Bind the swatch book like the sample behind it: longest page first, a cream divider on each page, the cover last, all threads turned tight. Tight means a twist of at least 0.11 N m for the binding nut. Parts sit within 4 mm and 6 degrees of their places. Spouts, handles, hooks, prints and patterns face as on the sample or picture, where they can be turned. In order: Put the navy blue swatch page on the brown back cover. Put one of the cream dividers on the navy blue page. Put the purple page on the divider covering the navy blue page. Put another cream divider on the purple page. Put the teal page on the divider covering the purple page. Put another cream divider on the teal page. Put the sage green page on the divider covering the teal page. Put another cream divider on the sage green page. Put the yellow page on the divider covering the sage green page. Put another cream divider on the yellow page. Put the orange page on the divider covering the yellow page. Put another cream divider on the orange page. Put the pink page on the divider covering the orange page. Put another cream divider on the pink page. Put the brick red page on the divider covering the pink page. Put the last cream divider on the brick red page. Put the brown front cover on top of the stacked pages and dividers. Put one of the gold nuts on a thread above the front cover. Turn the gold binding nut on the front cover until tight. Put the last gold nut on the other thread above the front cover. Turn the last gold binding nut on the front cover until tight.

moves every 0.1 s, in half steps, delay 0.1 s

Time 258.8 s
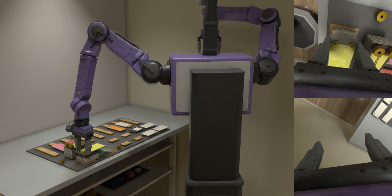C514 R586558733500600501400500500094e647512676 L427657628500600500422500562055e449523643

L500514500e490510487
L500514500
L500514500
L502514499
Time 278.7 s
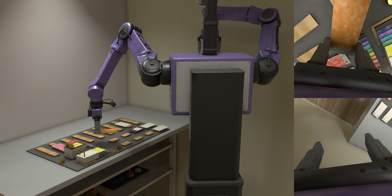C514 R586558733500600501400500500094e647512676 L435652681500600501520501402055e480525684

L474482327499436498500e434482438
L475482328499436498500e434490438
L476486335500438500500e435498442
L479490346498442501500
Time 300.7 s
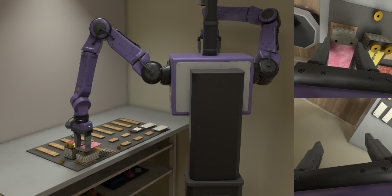C514 R586558733500600501400500500094e647512676 L427653627500600500421500562055e452519640

L502512499
L502512499
L502512499
L500514500
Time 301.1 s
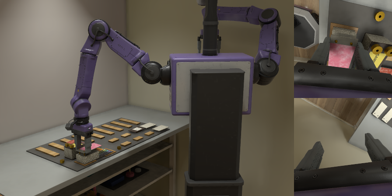C514 R586558733500600501400500500094e647512676 L427655627500600500422500562055e450520639

L500514500
L500518500
L500500500
hold
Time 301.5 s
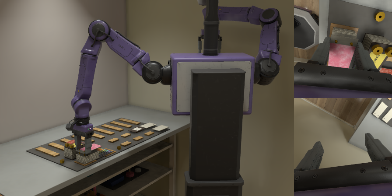C514 R587558733500600501400500500094e647512676 L427655627499600500422500562055e450521639

hold
hold
hold
L500500500
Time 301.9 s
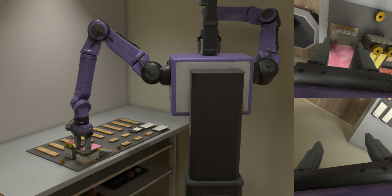C514 R586558733500600501400500500094e647512676 L427656627500600500422500562055e450520639

L500502500
L500506500
L500510500
L500512500
L500512500
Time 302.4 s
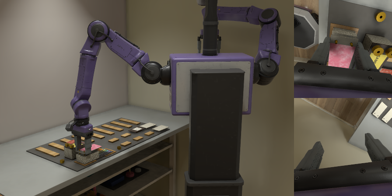C514 R586558733500600501400500500094e647512676 L427656627500600500421500562055e450521638

L500512500
L500510500
hold
L500504500
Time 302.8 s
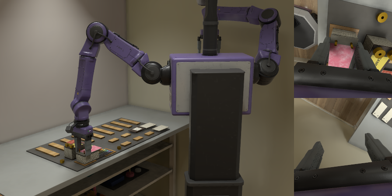C514 R586558733500600501400500500094e647512676 L427658627500600500421500562055e448523638

hold
hold
hold
L500500500500500500510
L500500500500500500509
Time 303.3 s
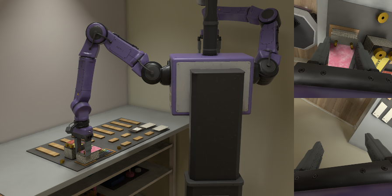C514 R586558733500600501400500500094e647512676 L427659627500600500421500562055e448523637

hold
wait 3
L502488499
L502474499
L501452502
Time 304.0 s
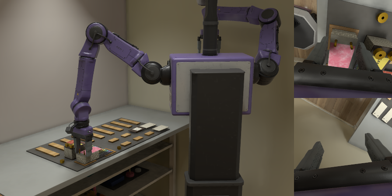C514 R586558733500600501400500500094e647512676 L427659628500600500421500562064e448523637

L503438505
L507440523
L515454546
L523472582500502500500
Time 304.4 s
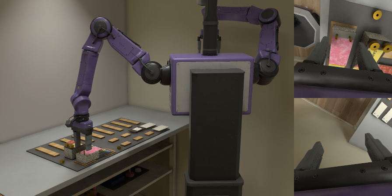C514 R586558733500600501400500500094e647512676 L427651628500600500421500562064e454517641

L534486615e545486583
L544496647
L556500666500502500500
L564502675
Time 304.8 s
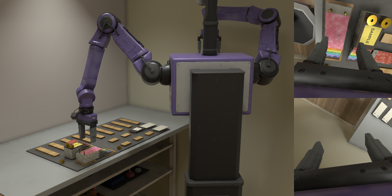C514 R586558733500600501400500500094e647512676 L431647643499600500422500562064e461513652

L571504676
L578508671501502497500e594516606
L584512666e600524601
L591516663501504497500
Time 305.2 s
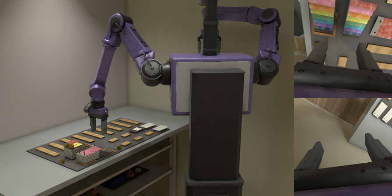C514 R586558733500600501400500500094e647512676 L441647670499600500422500563064e473515669

L600520656
L608522650
L615524643502502499500
L624524634e618540549
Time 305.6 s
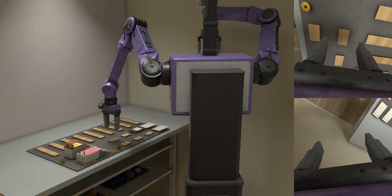C514 R586558733500600501400500500094e647512676 L454650692500600499423500564064e490519683

L633524628502502499500e621544541
L640524620e623546531
L649524616502502499500e615546519
L655524609502502499500e594540511
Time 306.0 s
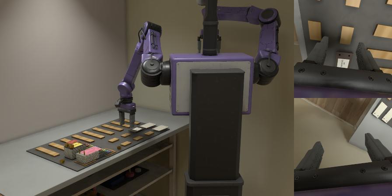C514 R586558733500600501400500500094e647512676 L475654715500600499424500565064e509526690

L661522604e571536506
L662522596502502499500e552534507
L659522589e539536508
L643520579502502499500e528536509
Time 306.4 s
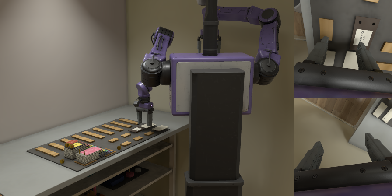C514 R586558733500600501400500500094e647512676 L500658731500600499425500566064e523533692

L618518564e520536510
L586514546e511528508
L553508528e505518506
L526504514e500510504
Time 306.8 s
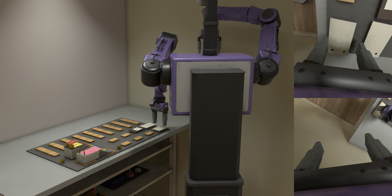C514 R586558733500600501400500500094e647512676 L519661741500600499425500566064e527538693

hold
L504500503
hold
hold
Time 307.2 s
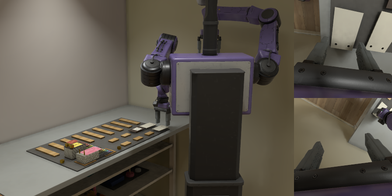C514 R586558733500600501400500500094e647512676 L523662744500600500425500566064e527540694

L500506500
L500514500e492508506
L500522500e487516510
L499528498e485518511
L498524501e485516509
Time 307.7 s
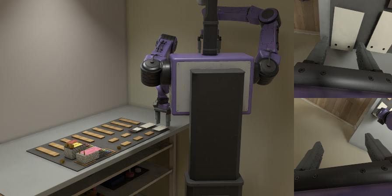C514 R586558733500600501400500500094e647512676 L524663744500600500425500566064e526541695

L498518501e488512508
Le491506504
hold
hold
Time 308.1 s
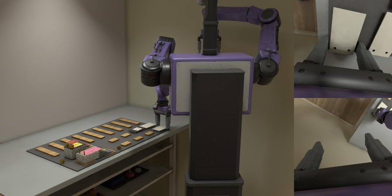C514 R586558733500600501400500500094e647512676 L523667744500600500425500566064e524543696

L502500499500500500484
hold
hold
hold
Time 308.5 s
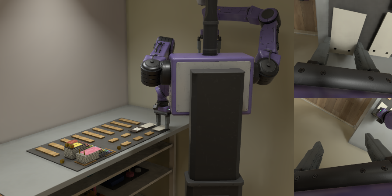C514 R586558733500600501400500500094e647512676 L523667744500600500425500566055e524543696

hold
L500500500500500500492
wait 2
L500488500
L497476499e491480495
L491460495500494500500e482464491
L479452488500488500500
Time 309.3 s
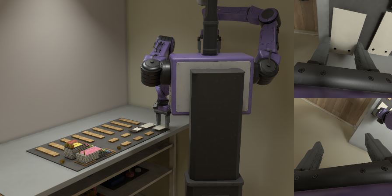C514 R586558733500600501400500500094e647512676 L523665744500600500425500566055e524542696

L454458477500472500500
L428468463500456500500
L395478445500434500500
L368482431500416500500
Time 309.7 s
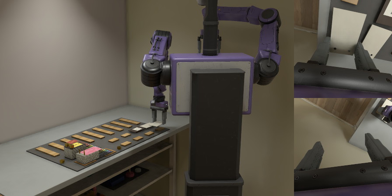C514 R586558733500600501400500500094e647512676 L516659740500600500416500554055e520535694

L353484417500404500500
L345486409498400501500
L346486402498398501500
L351486398498396501500
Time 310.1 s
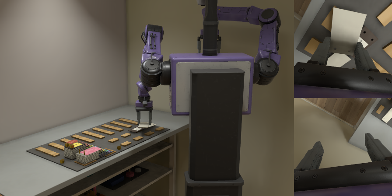C514 R586558733500600501400500500094e647512676 L494656728500600500400500506055e510528691

L360486393498396501500
L364486389500396500500
L372486381500396500500
L378484376500396500500e424476460
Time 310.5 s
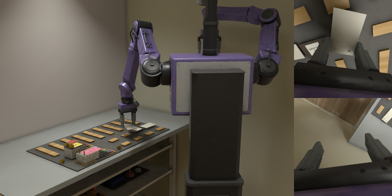C514 R586558733500600501400500500094e647512676 L474654714500600500409500458055e496523687

L388484369498396501500e429478456
L394484364498396501500e429480452
L404486357498396501500e427480444
L411486352498396501500e427482439
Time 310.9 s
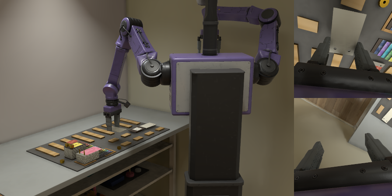C514 R586558733500600501400500500094e647512676 L453651692500600500452501412055e483519680

L418486344498396501500e434486438
L425486339498396501500e438488438
L431486334498396501500e442492437
L436486331498396501500e444496436
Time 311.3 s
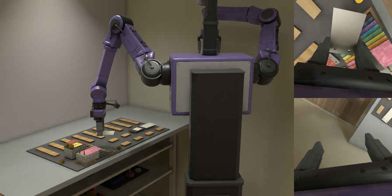C514 R586558733500600501400500500094e647512676 L440649668500600500507500400055e472516670

L443488330498398501500e446502437
L447490335498402501500e449508442
L456496355498416501500e453514451
L464500380499432503500e458518462
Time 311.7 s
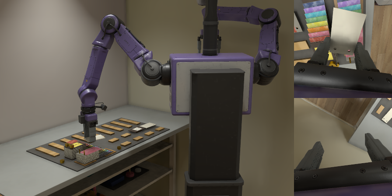C514 R586558733500600501400500500094e647512676 L431648642501600500558500419055e463516659

L474508417499452503500
L484514448498470501500
L493518475
L498520490500494500500
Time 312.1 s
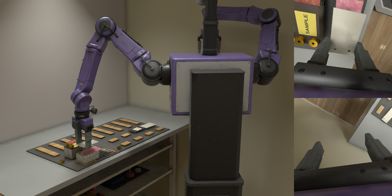C514 R586558733500600501400500500094e647512676 L427649628500600500577500437055e457519654

L498516496
L500512500
hold
L500504500
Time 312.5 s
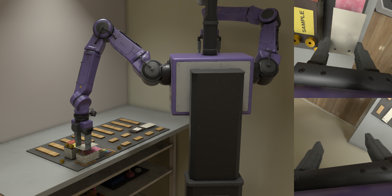C514 R586558733500600501400500500094e647512676 L427651628500600500578500438055e454521653

hold
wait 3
L500502500
L500504500
L500508500
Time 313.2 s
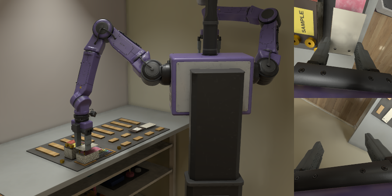C514 R586558733500600501400500500094e647512676 L427652628500600500578500438055e454521652

L500510500
L500512500
L500512500
L500514500
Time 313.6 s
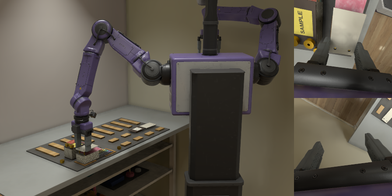C514 R586558733500600501400500500094e647512676 L427653628500600500578500438055e452522651

L502514499
L502514499
L500514500
L500514500
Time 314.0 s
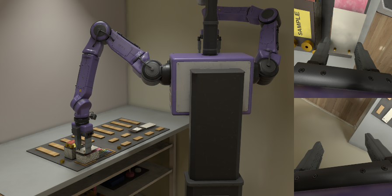C514 R586558733500600501400500500094e647512676 L427655628500600500578500438055e451523650

L500514500e492512502
hold
hold
hold
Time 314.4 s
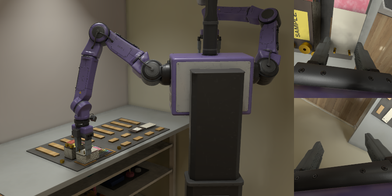C514 R586558733500600501400500500094e647512676 L427658628500600500578500438055e450525650

hold
L500500500500500500510
L500500500500500500509
hold
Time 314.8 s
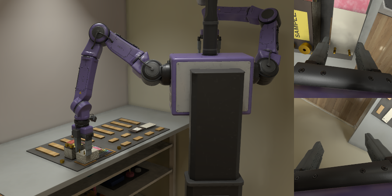C514 R586558733500600501400500500094e647512676 L427658628500600500578500438065e450525650

hold
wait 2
L502490499
L502478499
L500458500
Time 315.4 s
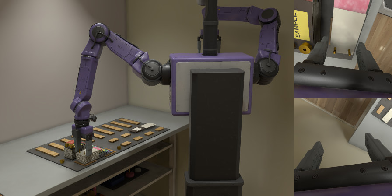C514 R586558733500600501400500500094e647512676 L427658628500600500578500438064e450525650

L499444503500498500500
L497444512500490500500
L494454525500478500500
L489472547500460500500
